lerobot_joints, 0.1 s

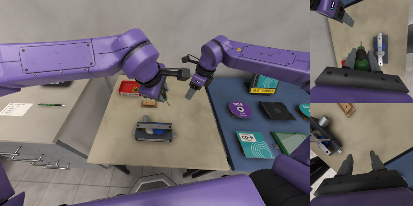R joints 138 57 50 111 90 91 -34, 471 -234 173, 6 14 -99, 77 -63 -4, 52. L joints 124 22 88 110 85 80 -54, 401 -79 265, 27 -36 -89, -80 44 -42, 33. Torso joints 666. Base. Head -8 52. Camera 125 -11 575, 61 -9 -79, -15 -99 0
{"right_j1.pos": 138.5, "right_j2.pos": 56.8, "right_j3.pos": 49.9, "right_j4.pos": 111.5, "right_j5.pos": 90.2, "right_j6.pos": 91.1, "right_j7.pos": -33.7, "right_grip.pos": 55, "left_j1.pos": 124.5, "left_j2.pos": 22.2, "left_j3.pos": 87.6, "left_j4.pos": 110.0, "left_j5.pos": 85.0, "left_j6.pos": 80.0, "left_j7.pos": -53.8, "left_grip.pos": 36, "t1.pos": 666.0, "forward.pos": 0.0, "left.pos": 0.0, "turn_left.pos": 0.0, "pan.pos": -8.4, "tilt.pos": 52.0}

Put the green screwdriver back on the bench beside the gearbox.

{"right_j1.pos": 133.2, "right_j2.pos": 49.2, "right_j3.pos": 54.0, "right_j4.pos": 102.3, "right_j5.pos": 97.2, "right_j6.pos": 92.1, "right_j7.pos": -53.3, "right_grip.pos": 55, "left_j1.pos": 119.1, "left_j2.pos": 32.1, "left_j3.pos": 87.0, "left_j4.pos": 119.3, "left_j5.pos": 74.3, "left_j6.pos": 67.0, "left_j7.pos": -27.7, "left_grip.pos": 1, "t1.pos": 666.1, "forward.pos": -0.1, "left.pos": 0.0, "turn_left.pos": 0.0, "pan.pos": -8.4, "tilt.pos": 52.0}
